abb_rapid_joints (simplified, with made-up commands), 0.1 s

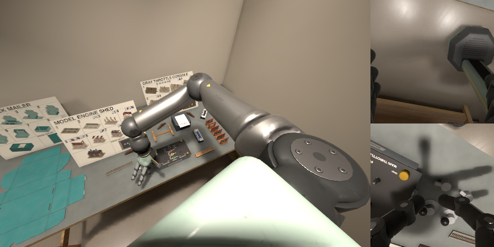R joints 85 17 -108 102 -71 -9 61, 447 -45 86, 0 0 -100, -38 92 0, 16, tips 0 -18 144, 23 101 130, 0 15 145, -23 101 131. L joints 13 146 -25 128 -48 38 -146, 317 484 384, 0 0 -100, 0 -100 0, 126, tips 0 76 145, 23 -74 147, 0 -74 147, -23 -74 147. Torso joints 865. Base. Head -34 49. Camera 119 -43 739, 54 -37 -75, -57 -82 0
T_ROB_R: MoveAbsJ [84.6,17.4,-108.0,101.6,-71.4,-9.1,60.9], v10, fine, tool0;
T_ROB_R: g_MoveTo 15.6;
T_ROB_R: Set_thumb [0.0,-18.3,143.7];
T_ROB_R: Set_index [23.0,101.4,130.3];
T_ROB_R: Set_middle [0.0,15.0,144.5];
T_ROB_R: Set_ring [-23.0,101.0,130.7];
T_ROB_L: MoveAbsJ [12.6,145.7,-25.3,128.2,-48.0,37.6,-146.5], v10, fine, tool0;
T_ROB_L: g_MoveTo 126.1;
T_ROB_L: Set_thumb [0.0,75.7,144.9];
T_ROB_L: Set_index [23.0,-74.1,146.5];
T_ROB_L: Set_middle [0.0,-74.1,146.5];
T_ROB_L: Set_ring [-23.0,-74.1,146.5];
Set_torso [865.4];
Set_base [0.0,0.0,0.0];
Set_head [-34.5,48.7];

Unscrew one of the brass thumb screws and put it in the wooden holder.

T_ROB_R: MoveAbsJ [85.0,18.9,-108.6,103.1,-71.2,-9.6,82.8], v80, fine, tool0;
T_ROB_R: g_MoveTo 24.3;
T_ROB_R: Set_thumb [0.0,-21.9,144.7];
T_ROB_R: Set_index [23.0,102.8,129.0];
T_ROB_R: Set_middle [0.0,20.3,146.6];
T_ROB_R: Set_ring [-23.0,102.8,128.9];
T_ROB_L: MoveAbsJ [12.6,145.7,-25.4,128.3,-48.0,37.5,-146.5], v10, fine, tool0;
Set_base [0.0,-0.2,0.0];
